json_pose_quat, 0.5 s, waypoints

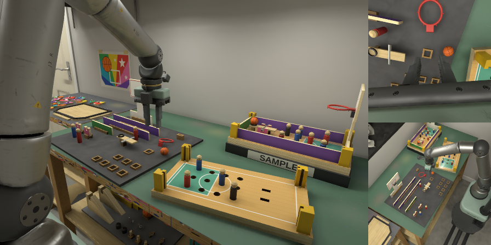R 484 116 963, 0 0 -100, 24 -97 0, 32. Base. Camera -36 -403 1221, 76 56 -33, 60 -80 1
{"arm": {"position": [0.484, 0.116, 0.963], "rotation": [0.002, 0.992, 0.123, -0.002], "gripper": 0.032}, "base": [0.000, 0.000, 0.000]}

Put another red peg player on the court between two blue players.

{"arm": {"position": [0.504, 0.233, 0.945], "rotation": [-0.002, 0.991, 0.131, 0.000]}}
